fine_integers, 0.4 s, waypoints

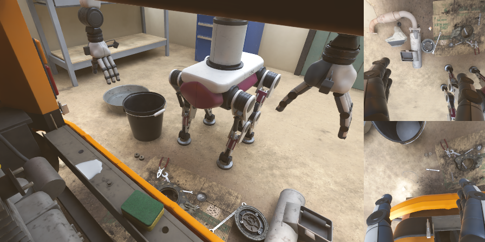R 551 -315 567, 0 0 -100, 0 100 0, 126, tips 0 -75 145, 23 74 147, 0 74 147, -23 74 147. L 438 484 642, 0 0 -100, 0 -100 0, 126, tips 0 76 145, 23 -74 147, 0 -74 147, -23 -74 147. Camera 983 509 927, -63 -52 -58, -65 76 2
55114,-31527,56704,-7,-31381,-36,12610,0,-7530,14509,2303,7362,14674,0,7362,14674,-2303,7362,14674,43762,48386,64214,-31391,9,50,12610,0,7576,14485,2303,-7410,14652,0,-7410,14652,-2303,-7410,14652

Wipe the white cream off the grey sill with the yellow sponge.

54726,-31512,46003,-16,-31263,-60,12610,0,-7528,14510,2303,7360,14675,0,7360,14675,-2303,7360,14675,43515,48433,53616,-31441,30,298,12610,0,7576,14485,2303,-7410,14652,0,-7410,14652,-2303,-7410,14652
